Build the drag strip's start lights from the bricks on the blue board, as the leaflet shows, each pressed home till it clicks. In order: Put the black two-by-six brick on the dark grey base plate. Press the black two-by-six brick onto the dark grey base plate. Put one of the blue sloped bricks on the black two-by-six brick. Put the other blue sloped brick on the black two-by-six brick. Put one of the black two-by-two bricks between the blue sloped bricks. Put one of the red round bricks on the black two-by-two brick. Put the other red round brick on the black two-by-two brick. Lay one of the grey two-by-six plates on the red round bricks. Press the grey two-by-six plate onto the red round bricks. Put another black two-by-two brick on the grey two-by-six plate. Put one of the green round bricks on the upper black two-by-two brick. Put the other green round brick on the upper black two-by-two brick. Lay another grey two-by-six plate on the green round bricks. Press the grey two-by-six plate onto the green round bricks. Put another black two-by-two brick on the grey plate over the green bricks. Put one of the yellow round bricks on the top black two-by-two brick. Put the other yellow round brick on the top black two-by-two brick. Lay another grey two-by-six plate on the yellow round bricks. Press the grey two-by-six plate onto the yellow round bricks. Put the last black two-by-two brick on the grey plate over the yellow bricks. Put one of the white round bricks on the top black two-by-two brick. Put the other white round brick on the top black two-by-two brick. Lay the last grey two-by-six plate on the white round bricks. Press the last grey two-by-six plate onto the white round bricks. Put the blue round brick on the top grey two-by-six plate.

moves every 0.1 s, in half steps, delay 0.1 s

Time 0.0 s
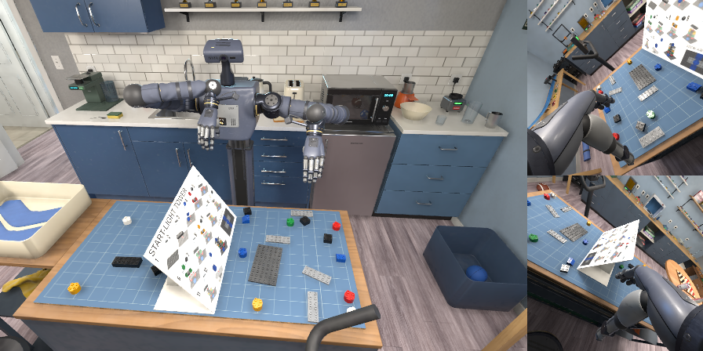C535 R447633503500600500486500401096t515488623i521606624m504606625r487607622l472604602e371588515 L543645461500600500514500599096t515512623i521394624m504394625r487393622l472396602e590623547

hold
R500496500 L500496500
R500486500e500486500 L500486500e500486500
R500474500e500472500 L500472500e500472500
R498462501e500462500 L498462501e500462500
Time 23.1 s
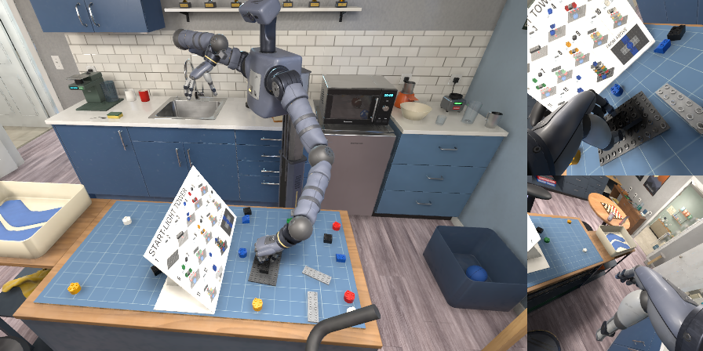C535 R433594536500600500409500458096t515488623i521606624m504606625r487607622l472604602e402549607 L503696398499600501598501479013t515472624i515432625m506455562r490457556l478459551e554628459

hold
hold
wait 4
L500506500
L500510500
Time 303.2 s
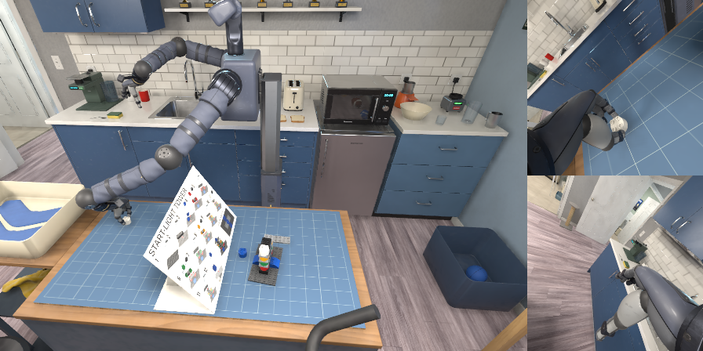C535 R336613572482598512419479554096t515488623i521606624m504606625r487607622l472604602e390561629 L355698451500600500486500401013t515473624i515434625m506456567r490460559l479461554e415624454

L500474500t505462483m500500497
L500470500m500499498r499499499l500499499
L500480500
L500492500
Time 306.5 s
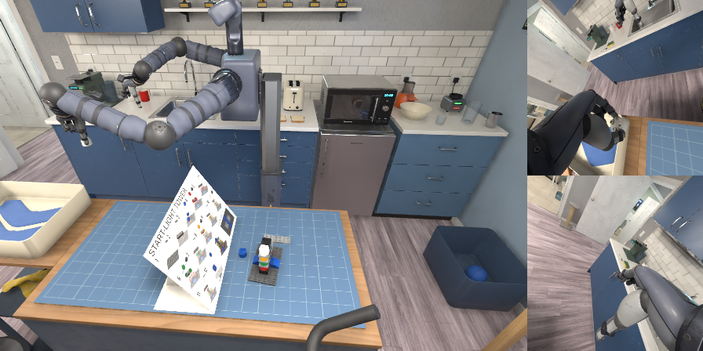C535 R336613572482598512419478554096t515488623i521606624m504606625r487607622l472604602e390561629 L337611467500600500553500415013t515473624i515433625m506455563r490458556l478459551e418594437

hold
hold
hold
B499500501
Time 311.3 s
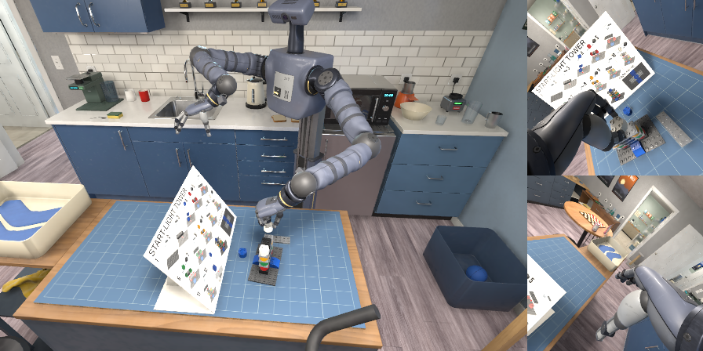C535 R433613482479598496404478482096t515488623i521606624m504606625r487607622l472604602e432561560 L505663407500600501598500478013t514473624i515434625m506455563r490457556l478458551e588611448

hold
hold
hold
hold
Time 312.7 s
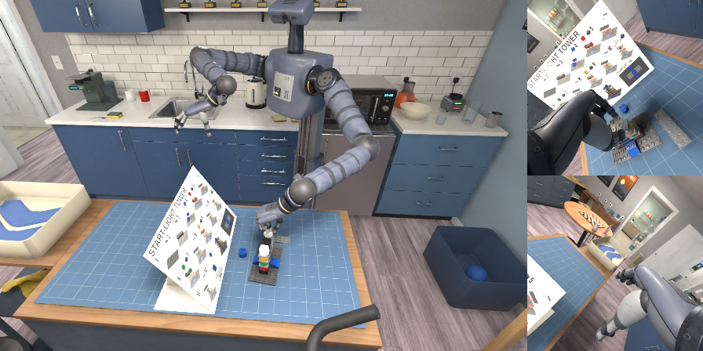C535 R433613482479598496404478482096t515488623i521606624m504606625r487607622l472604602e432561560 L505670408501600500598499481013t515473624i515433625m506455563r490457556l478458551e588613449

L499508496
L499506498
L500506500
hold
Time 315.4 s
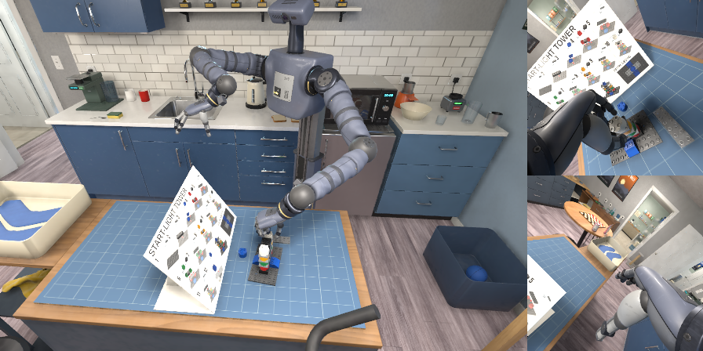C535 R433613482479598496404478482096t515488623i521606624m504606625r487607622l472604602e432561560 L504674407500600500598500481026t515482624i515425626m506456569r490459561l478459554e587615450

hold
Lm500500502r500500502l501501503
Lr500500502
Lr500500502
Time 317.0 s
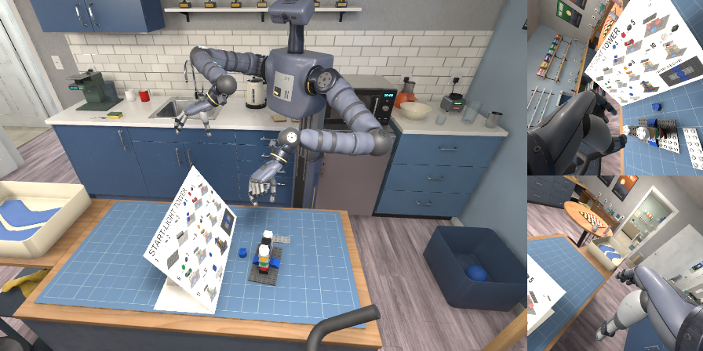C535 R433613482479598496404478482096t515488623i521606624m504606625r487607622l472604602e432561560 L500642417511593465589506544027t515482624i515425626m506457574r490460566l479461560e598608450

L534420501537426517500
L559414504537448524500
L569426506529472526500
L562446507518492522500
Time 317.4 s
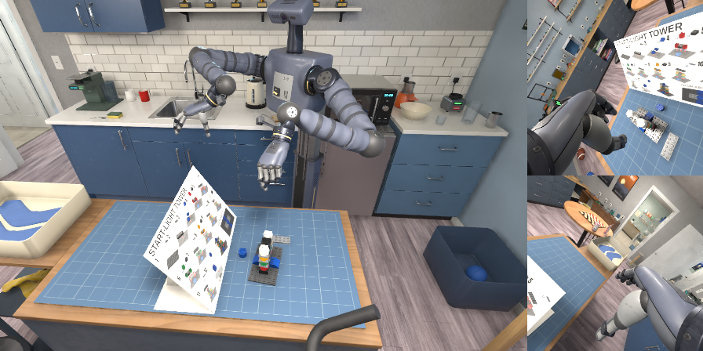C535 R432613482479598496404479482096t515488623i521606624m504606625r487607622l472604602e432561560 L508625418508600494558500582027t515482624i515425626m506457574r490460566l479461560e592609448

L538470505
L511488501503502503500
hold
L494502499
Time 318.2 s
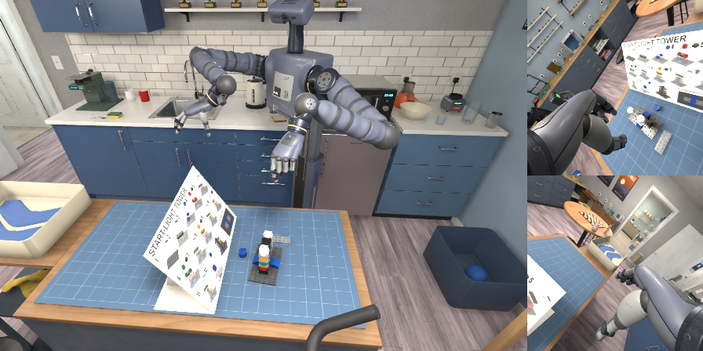C535 R433613482479598496404478482096t515488623i521606624m504604625r487606622l472604602e432561560 L515620419500600500557500582027t515482624i515425626m506457574r490460566l479461560e603602450

Ri495500500m502445456r502438465l506442491
Rm502466457r503452448l507442463
Rm501488473r502478457l505467455
Rr501497480l501493467
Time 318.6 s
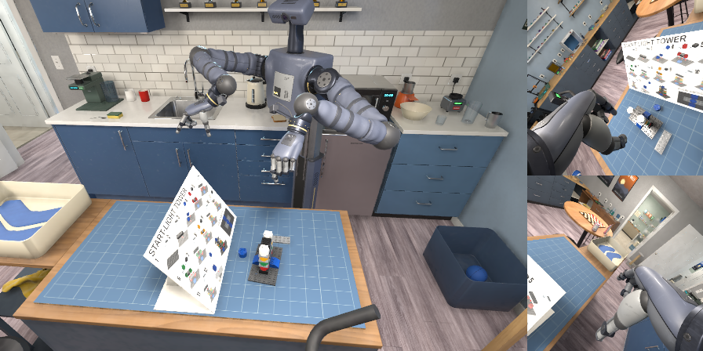C535 R433613482479598496404479482072t515488623i515605624m506545582r490540580l479540582e432561560 L514620419500600500557500582027t515482624i515425626m506457574r490460566l479461560e603602450

Rm500499495r500500495l500500489
Rr500500498l501500498
Rr500501497l500500498
Rr500501497l500500498
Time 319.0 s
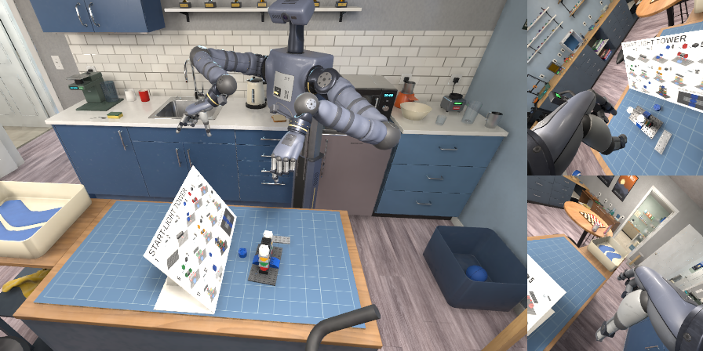C535 R433613482479598496404478482072t515488623i515605624m506544575r490539569l479538562e432561560 L515620419500600500557500582027t515482624i515425626m506457574r490460566l479461560e603602450

Rr500500498
Rr500500499l500500499
B500500502
B500500508
B500500516
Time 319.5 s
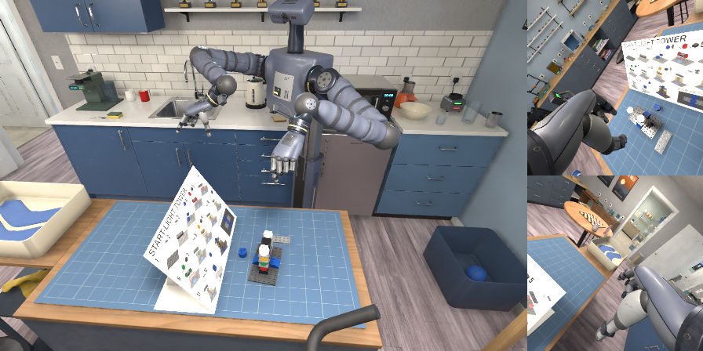C535 R433613482479598496404479482072t515488623i515605624m506544575r490540566l478539560e432561560 L515620419500600500557500582027t515482624i515425626m506457574r490460566l479461560e603602450

B500500525
R503498497 L504500499 B500500533
B500500540
R504500499 B500500547
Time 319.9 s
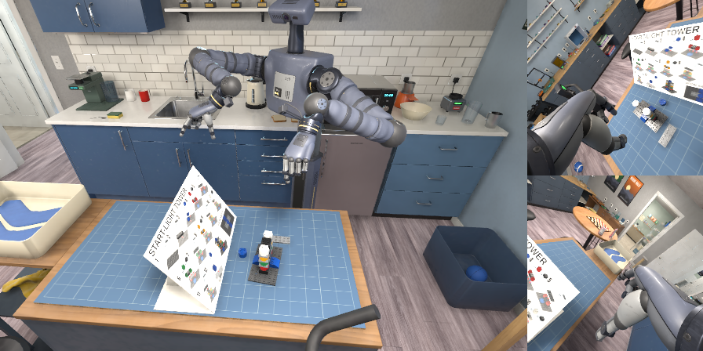C535 R439613474479598495405479476072t515488623i515605624m506544575r490540566l478539560e433561552 L525620418500600500552500586027t515482624i515425626m506457574r490460566l479461560e612602454

R503500500 B500500553
B500500560
L503500500500498500500 B500500565
B500500570
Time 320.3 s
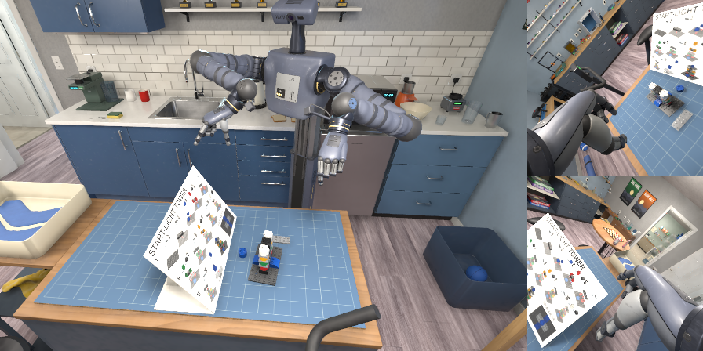C535 R457613459480598491410479461072t515488623i515605624m506544575r490540566l478539560e439561535 L551620416500600500538500593027t515482624i515425626m506457574r490460566l479461560e630602467

R503498500 B500500573
B500500577
B500500580
R501500502 B500500582
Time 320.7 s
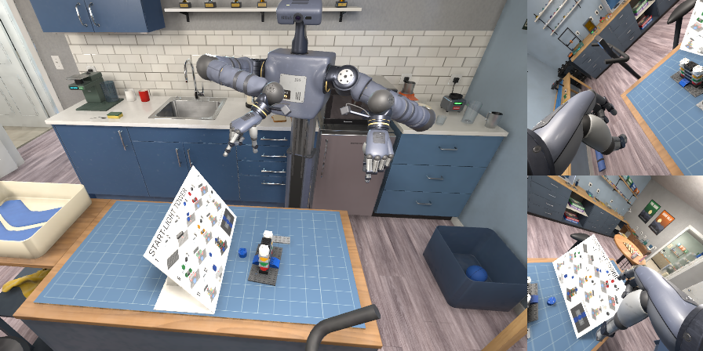C535 R486613442483598487421479443072t515488623i515605624m506544575r490540566l478539560e450561512 L586620421500600500515500599027t515482624i515425626m506457574r490460566l479461560e652602488

B500500583
B500500584
B500500583
L500498503 B500500582
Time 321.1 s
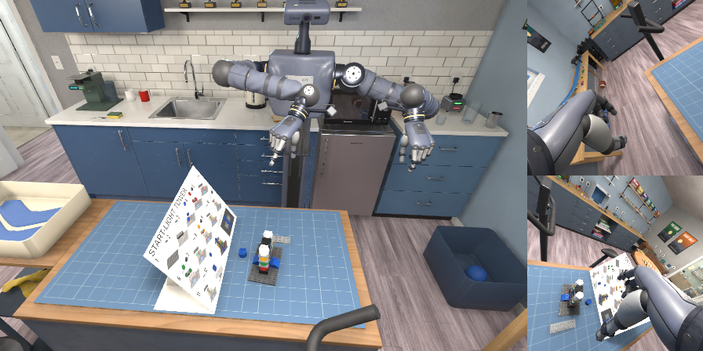C535 R521613431486598483438479425072t515488623i515605624m506544575r490540566l478539560e470561490 L624620436500600500490500600027t515482624i515425626m506457574r490460566l479461560e671602517

B500500579
B500500577
B500500573
B501500569
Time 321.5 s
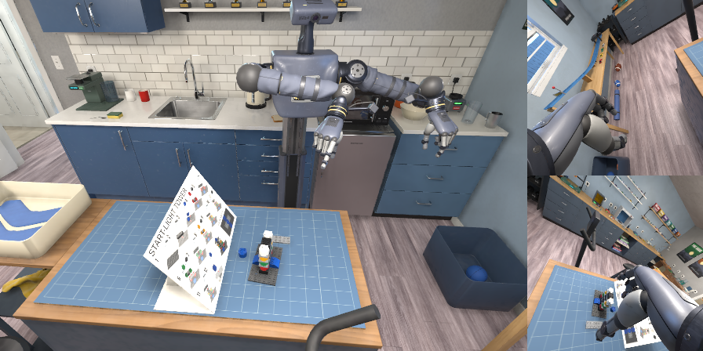C535 R557613430491598481458479412072t515488623i515605624m506544575r490540566l478539560e493561475 L655620459500600500467500594027t515482624i515425626m506457574r490460566l479461560e682602549

R497500500 B501500563
L499500498 B500500558
B500500552
L497498500 B500500545
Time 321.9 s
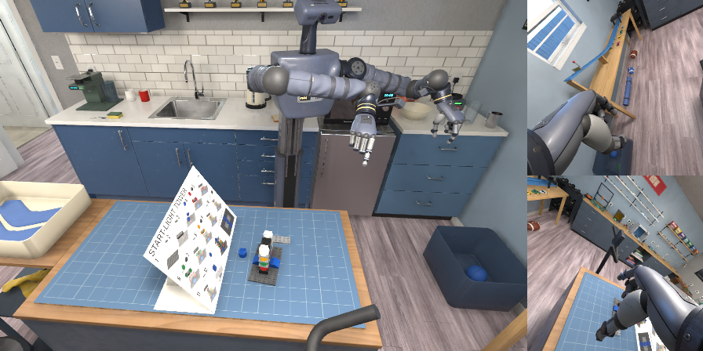C535 R585613434495598479476478405072t515488623i515605624m506544575r490540566l478539560e513561466 L676620483500600500449500586027t515482624i515425626m506457574r490460566l479461560e684602576

R497498500 B500500538
L497500497 B500500531
R496500498 B500500523
B500500514
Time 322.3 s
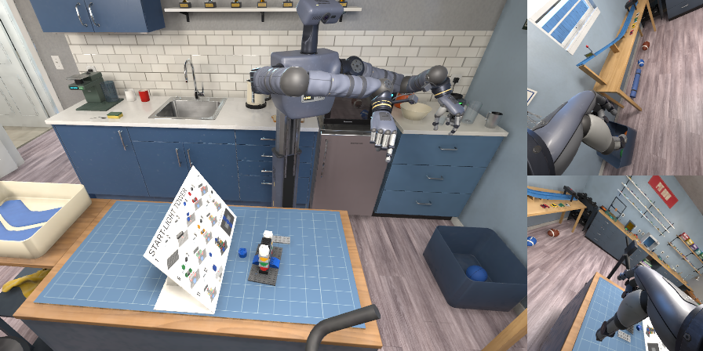C535 R602613440497598479487478403072t515488623i515605624m506544575r490540566l478539560e527561463 L686620499500600500439500579027t515482624i515425626m506457574r490460566l479461560e683602592

R496500498 L496498498500502500500 B500500506
L496498498
hold
hold
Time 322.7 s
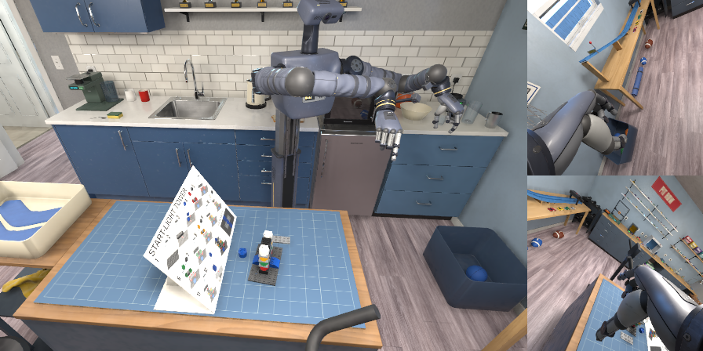C535 R605613442498598479490478403072t515488623i515605624m506544575r490540566l478539560e529561462 L688620503500600500438500578027t515482624i515425626m506457574r490460566l479461560e683602596

hold
hold
hold
hold
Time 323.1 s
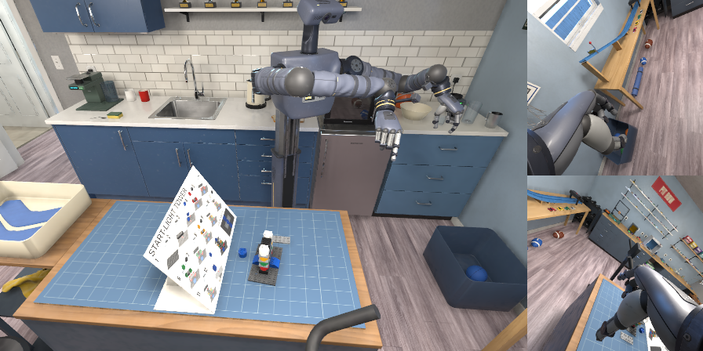C535 R605613442498598479490478403072t515488623i515605624m506544575r490540566l478539560e529561462 L688620502500600500438500578027t515482624i515425626m506457574r490460566l479461560e683602596

hold
hold
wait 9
R486506483509482498500t500502500i500496501
R473518463519460498500t500510501i500484501
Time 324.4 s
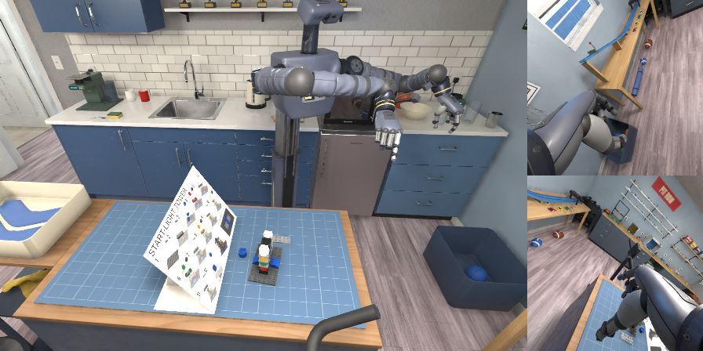C535 R605613442498598479491479403072t515488623i515605624m506544575r490540566l478539560e529561462 L688620502500600500438500578027t515482624i515425626m506457574r490460566l479461560e683602596

R458544441528438500500t500513501i500483497
R449570428537424504500t500513499i500486493
R448578432533422506500t500512493i501487483e399548484
R451576442528426509500t500513485i501489486e428534494
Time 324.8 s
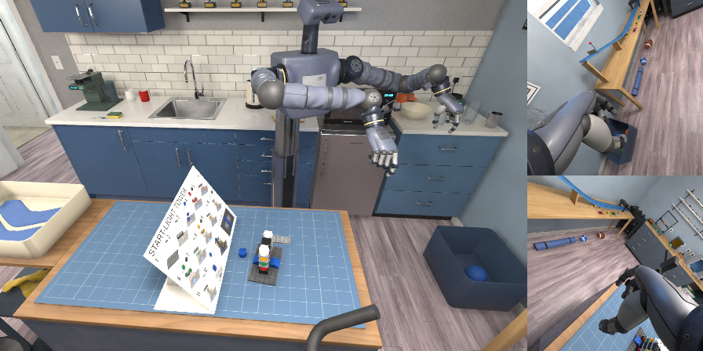C535 R596624430501600502537502407047t515503623i515585620m506544575r490540566l478539560e508568456 L687619502500600500438500578027t515482624i515425626m506457574r490460566l479461560e683602596

R449574456520426509500t500511485i500497493
R441578471513424507500t500505491i500498498
R429580485508422504500
R416582498504420499500t500504500i501493497m500500498r500500499l501500499
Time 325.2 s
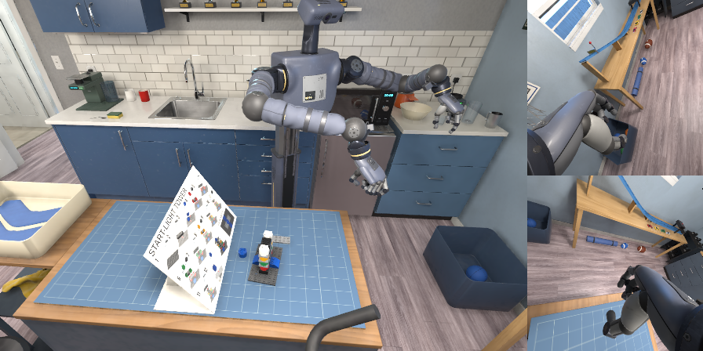C535 R584641422489599513580517442031t516515608i516577608m506544575r490540566l478539560e495578455 L688620502500600500438500578027t515482624i515425626m506457574r490460566l479461560e683602596

R408582510499420493500t500502498i500499499m500500499r500500501l501500500
R405578520497422490500t500505499i500496499r500500499l500500499e425552522
R406574524497424487500t501501498i500503501m500500501r500500501l500501500
R408572523500422487500l500501500
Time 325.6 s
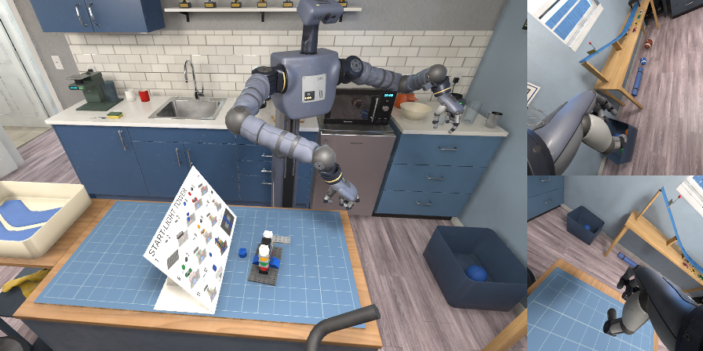C535 R564658425489599506599512496025t516518607i517573607m506544574r490540566l479539559e480591459 L687620502500600500438500578027t515482624i515425626m506457574r490460566l479461560e683602596

R404574518501420489500
R404574511501418492500
R401574505501416492500l500499500
R403572501501412494500e526528500
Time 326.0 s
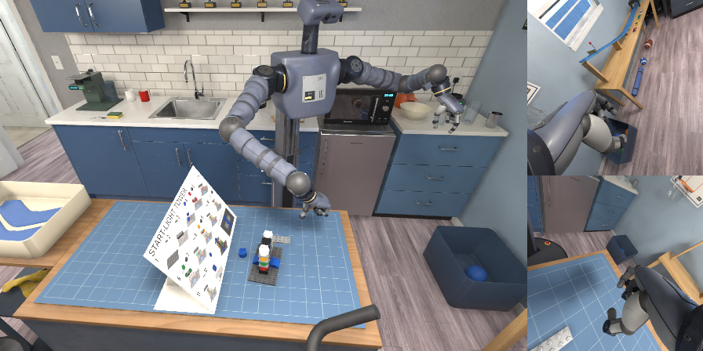C535 R543674428494600502585504552027t517518606i517576608m506544574r490540567l479540560e473602463 L688620502500600500438500578027t515482624i515425626m506457574r490460566l479461560e683602596

R403570498501412494500r500500499e537522495
R405568494499412496500e545524495
R415562494500422497500e544524498
R432548496502438499500e537518498
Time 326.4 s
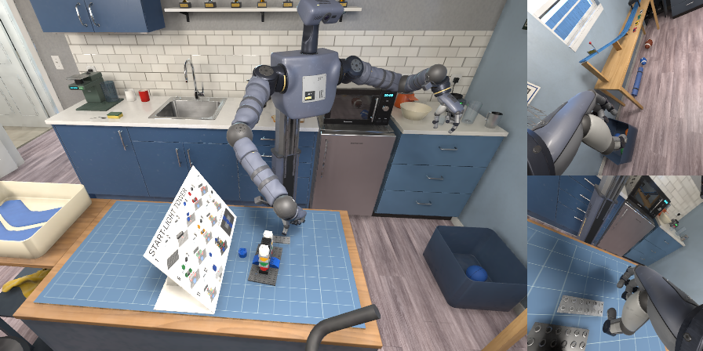C535 R523689428499600500537500593027t517518606i517576608m506544574r490540566l478539560e479608463 L688620502500600500438500578027t515482624i515425626m506457574r490460566l479461560e683602596

R455530495500458500500
R479512496498480501500
R496502498498494501500
hold
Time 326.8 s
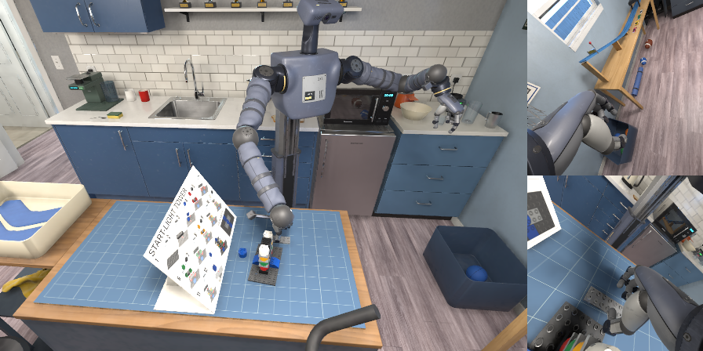C535 R515695427500600501513499599027t517518606i517576608m506544574r490540566l478539560e484611463 L688620502500600500438500578027t515482624i515425626m506457574r490460566l479461560e683602596

hold
hold
hold
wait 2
R501482502
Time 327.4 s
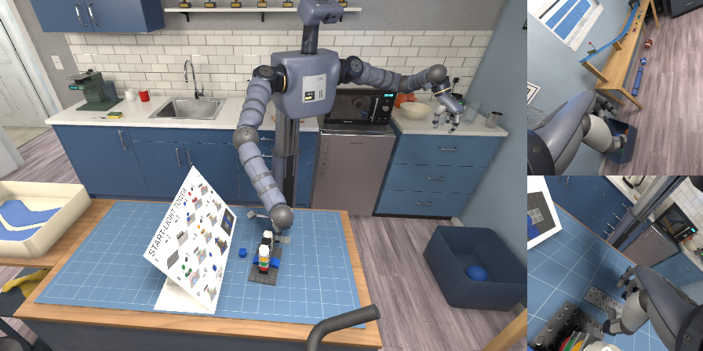C535 R515695427500600500513500599027t517518606i517576608m506544574r490540566l478539560e485611463 L688620502500600500438500578027t515482624i515425626m506457574r490460566l479461560e683602596

R500462500
R497444500500502500500
R493432501500506500500
R485428497500514500500
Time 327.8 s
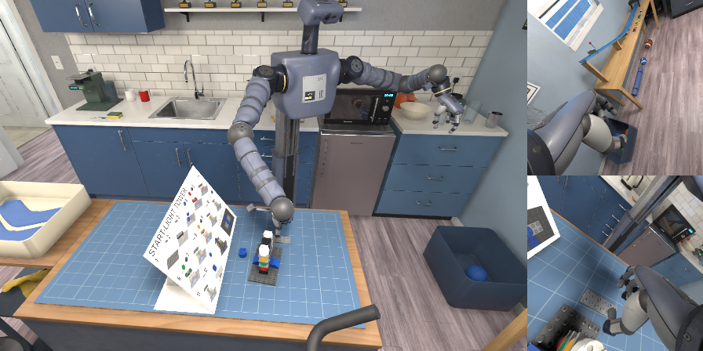C535 R514686427500600500514500599027t517518606i517576608m506544574r490540566l478539560e480607462 L688620502500600500438500578027t515482624i515425626m506457574r490460566l479461560e683602596

R477432493500520500500
R472438491502522499500e459466507
R475448494502522499500
R485470497
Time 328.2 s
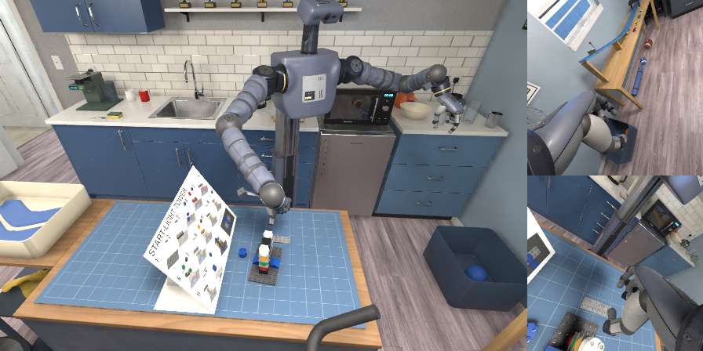C535 R509671425500600500528500596027t517518606i517576608m506544574r490540566l478539560e470600464 L688620502500600500438500578027t515482624i515425626m506457574r490460566l479461560e683602596

R496490498500504500500
hold
hold
hold
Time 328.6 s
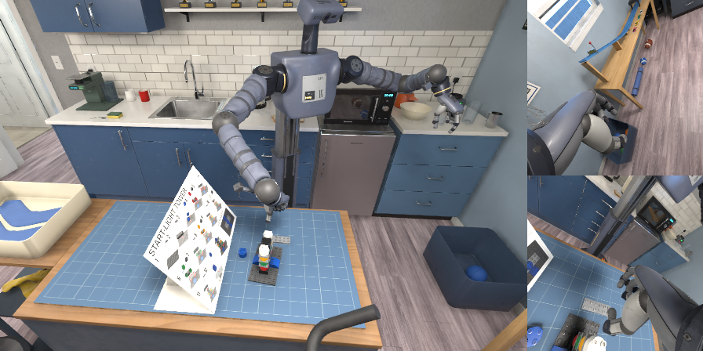C535 R508669425500600500532500595027t517518606i517576608m506544574r490540566l478539560e467598464 L688620502500600500438500578027t515482624i515425626m506457574r490460566l479461560e683602596

hold
B500500505
B500500518
L501500502 B500500536
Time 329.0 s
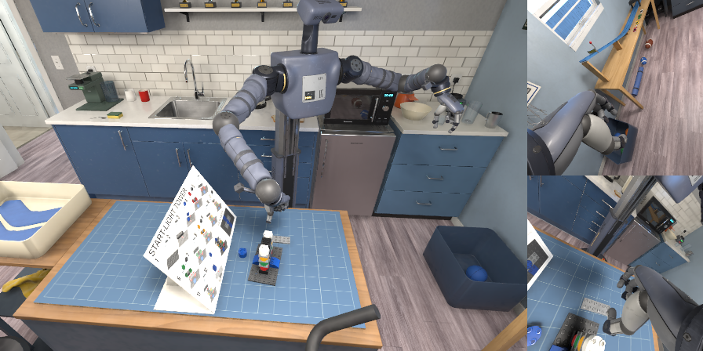C535 R510669425500600500531500595027t517518606i517576608m506544574r490540566l478539560e468598464 L688619504500600500437500578027t515482624i515425626m506457574r490460566l479461560e683602596

R506498501 B500500552
L507502505 B500500561
B500500562
R501498502 B500500557
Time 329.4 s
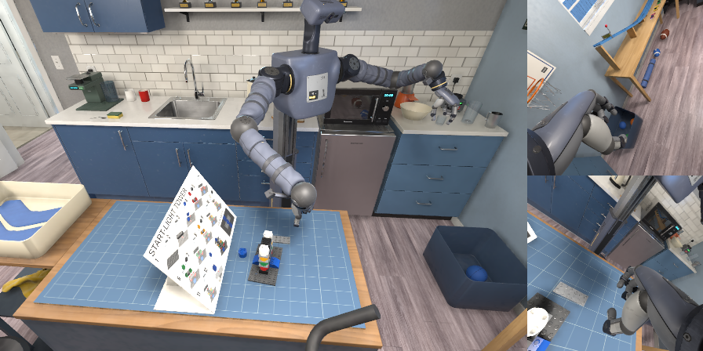C535 R535669421500600500515500599027t517518606i517576608m506544574r490540566l478539560e484598454 L698620527500600500426500567027t515482624i515425626m506457574r490460566l479461560e679602615

L496498501 B500500546
R496502498 B500500530
L496498495
R493502498 L498500494
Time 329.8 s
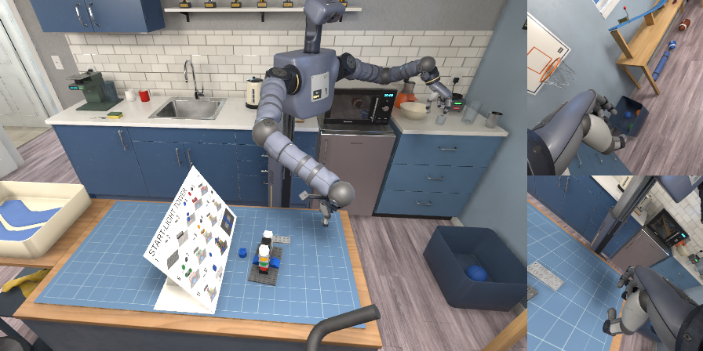C535 R554669421500600500503500600027t517518606i517576608m506544574r490540566l478539560e503598447 L703620547500600500418500557027t515482624i515425626m506457574r490460566l479461560e672601634

hold
hold
hold
hold
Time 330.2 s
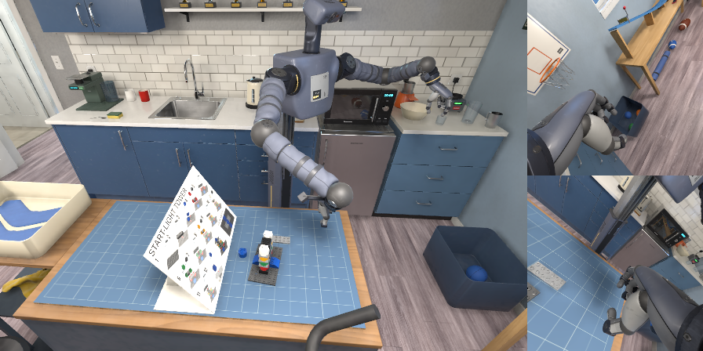C535 R552669421500600500504500600027t517518606i517576608m506544574r490540566l478539560e502598447 L703620545500600500418500558027t515482624i515425626m506457574r490460566l479461560e672602634

R480518504500502500500
R454540506500504500500
R427560508500506500500
R412572509500506500500
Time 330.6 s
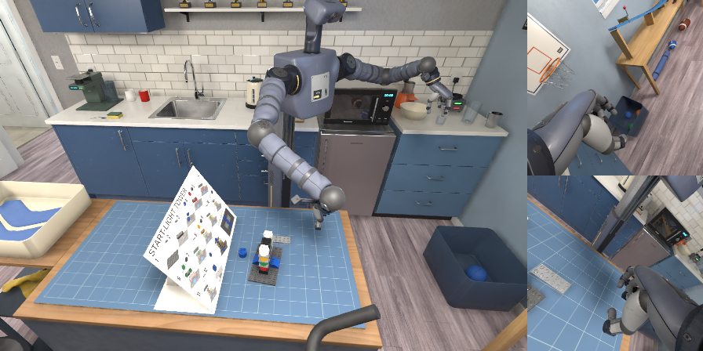C535 R546675422500600500506500600027t517518606i517576608m506544574r490540566l478539560e499599448 L703620545500600500418500558027t515482624i515425626m506457574r490460566l479461560e672602634

R409576512500506500500
R415572512500506500500
R431558510500506500500
R449542507
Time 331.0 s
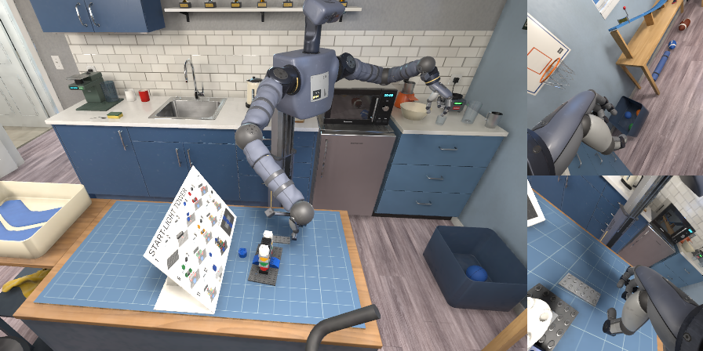C535 R527691424500600500510500599027t517518606i517576608m506544574r490540566l478539560e488604452 L703620545500600500418500558027t515482624i515425626m506457574r490460566l479461560e672602634

R474522503
hold
R500500500
hold
hold
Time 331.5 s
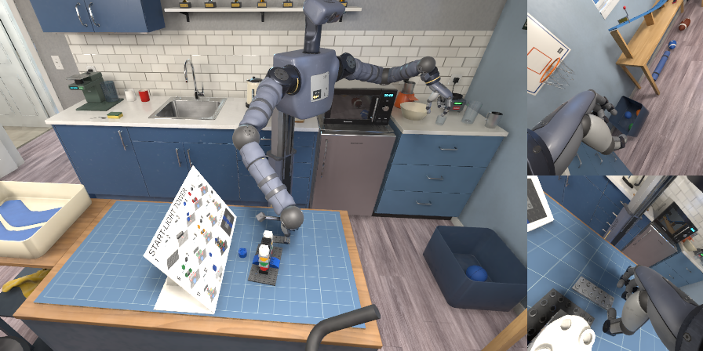C535 R522695425500600500511500599027t517518606i517576608m506544574r490540566l478539560e486605453 L703620545500600500418500558027t515482624i515425626m506457574r490460566l479461560e672602634

hold
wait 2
R493512501e503498500
R487526503500502500500
R490532503
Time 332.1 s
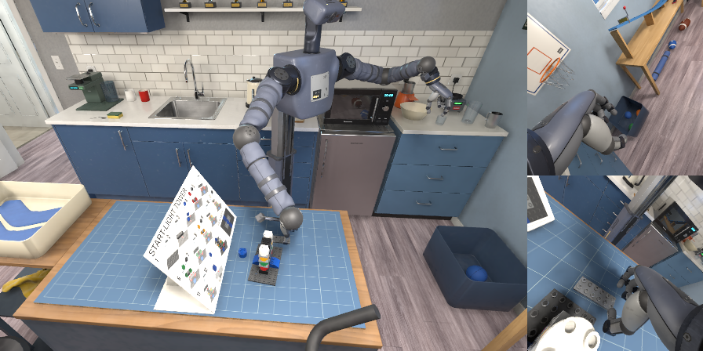C535 R521696425500600500511500599027t517518606i517576608m506544574r490540566l478539560e486605453 L703620545500600500418500558027t515482624i515425626m506457574r490460566l479461560e672602634

R496532501t500501500
R500530500t500503500i500497499m500500499
R500528500i500497500m500499500
R500516500t500504500i500495500
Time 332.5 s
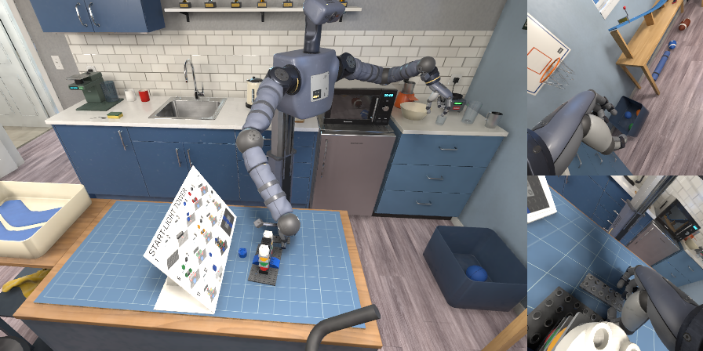C535 R520703425500600500512500599024t516520606i517574607m506544574r490540566l478539560e489609454 L703620545500600500418500558027t515482624i515425626m506457574r490460566l479461560e672602634

R500504500i500496500
R498504501i501495500
Rt501502500i501495500m500501500
Rt501503500i500495500
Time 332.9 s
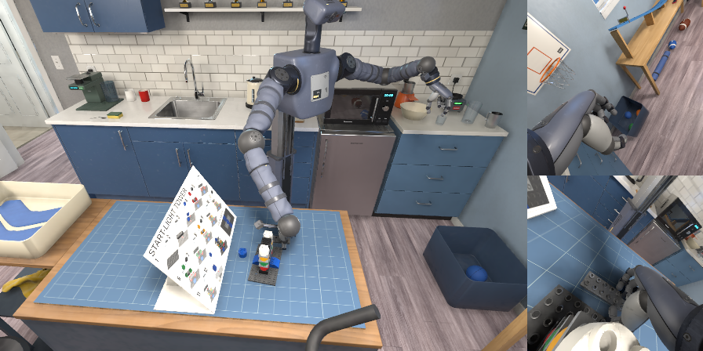C535 R520704425500600500512500599018t516523606i517569607m506543574r490540566l478539560e490610454 L703620545500600500418500558027t515482624i515425626m506457574r490460566l479461560e672602634

Rt501503500i500495500
Rt501500500i500499500
Rt501503499i500497498m500500499r500500499l500501499
Ri501497498m500500498r500500498l501501498
Rt501504499i501495499m500500497
Rt501504499m500500497r500501498l500500498
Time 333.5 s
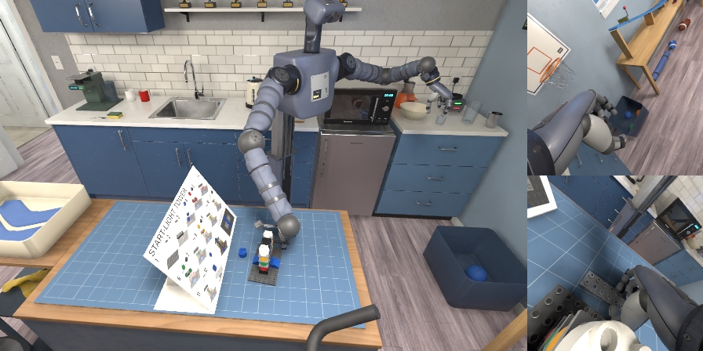C535 R520705425500600500512500599016t516524606i517567607m506544573r490540565l478539559e490610454 L703620545500600500418500558027t515482624i515425626m506457574r490460566l479461560e672602634

Ri501493498m500500497r500501498l500500498
Rt501505498r500501498
hold
R498502501t501506498i501492497m500500498r500500498l500501498
R498494501t501507497i501491496r500500498
